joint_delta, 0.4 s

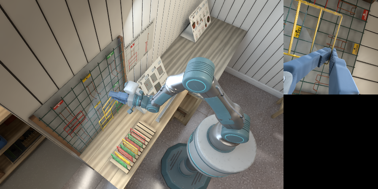R joints -14 37 126 -6 -72 92, 679 191 558, 94 34 -1, 1 1 100, 2. Torso joints 419. Base. Camera 254 536 1467, 27 -42 -87, -82 -57 2

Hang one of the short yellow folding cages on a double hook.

R459504458616531464498 B500500500
